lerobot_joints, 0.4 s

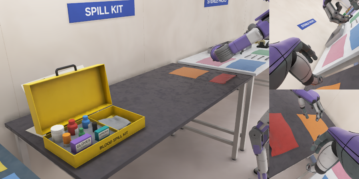R joints 91 82 -90 135 58 -44 28, 379 -214 173, 1 0 -100, 83 56 1, 36, tips 15 22 124, 24 72 125, 6 73 125, -10 40 66. L joints 70 39 -79 103 11 -10 33, 506 -51 153, 48 -45 -76, -26 75 -61, 44, tips 15 -17 124, 24 -76 126, 6 -76 125, -10 -40 66. Torso joints 483. Base. Camera -400 1898 649, 64 -69 -35, -74 -67 -4
{"right_j1.pos": 90.8, "right_j2.pos": 82.2, "right_j3.pos": -90.1, "right_j4.pos": 134.8, "right_j5.pos": 58.0, "right_j6.pos": -44.4, "right_j7.pos": 28.3, "right_grip.pos": 37, "right_thumb_x.pos": 14.9, "right_thumb_y.pos": 21.6, "right_thumb_z.pos": 124.3, "right_index_x.pos": 23.6, "right_index_y.pos": 72.1, "right_index_z.pos": 125.3, "right_middle_x.pos": 6.0, "right_middle_y.pos": 72.7, "right_middle_z.pos": 125.0, "right_ring_x.pos": -9.9, "right_ring_y.pos": 40.0, "right_ring_z.pos": 65.6, "left_j1.pos": 69.9, "left_j2.pos": 38.7, "left_j3.pos": -79.1, "left_j4.pos": 103.5, "left_j5.pos": 11.1, "left_j6.pos": -10.2, "left_j7.pos": 33.1, "left_grip.pos": 46, "left_thumb_x.pos": 15.0, "left_thumb_y.pos": -17.4, "left_thumb_z.pos": 124.5, "left_index_x.pos": 23.6, "left_index_y.pos": -76.4, "left_index_z.pos": 125.7, "left_middle_x.pos": 6.2, "left_middle_y.pos": -76.3, "left_middle_z.pos": 125.2, "left_ring_x.pos": -10.2, "left_ring_y.pos": -40.0, "left_ring_z.pos": 65.8, "t1.pos": 482.5, "forward.pos": 0.0, "left.pos": 0.0, "turn_left.pos": 0.0}

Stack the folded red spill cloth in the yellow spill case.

{"right_j1.pos": 90.7, "right_j2.pos": 82.2, "right_j3.pos": -90.1, "right_j4.pos": 134.8, "right_j5.pos": 58.0, "right_j6.pos": -44.3, "right_j7.pos": 28.3, "right_grip.pos": 37, "right_thumb_x.pos": 15.0, "right_thumb_y.pos": 21.6, "right_thumb_z.pos": 124.3, "right_index_x.pos": 23.6, "right_index_y.pos": 72.7, "right_index_z.pos": 125.3, "right_middle_x.pos": 6.0, "right_middle_y.pos": 72.8, "right_middle_z.pos": 124.9, "right_ring_x.pos": -9.9, "right_ring_y.pos": 39.9, "right_ring_z.pos": 65.5, "left_j1.pos": 65.1, "left_j2.pos": 36.2, "left_j3.pos": -71.8, "left_j4.pos": 102.6, "left_j5.pos": 40.5, "left_j6.pos": -33.0, "left_j7.pos": -1.1, "left_grip.pos": 46, "left_thumb_x.pos": 15.1, "left_thumb_y.pos": -17.2, "left_thumb_z.pos": 124.5, "left_index_x.pos": 23.6, "left_index_y.pos": -76.4, "left_index_z.pos": 125.7, "left_middle_x.pos": 6.1, "left_middle_y.pos": -76.7, "left_middle_z.pos": 125.2, "left_ring_x.pos": -10.0, "left_ring_y.pos": -40.1, "left_ring_z.pos": 65.3, "t1.pos": 482.8, "forward.pos": 0.0, "left.pos": -0.1, "turn_left.pos": 0.0}
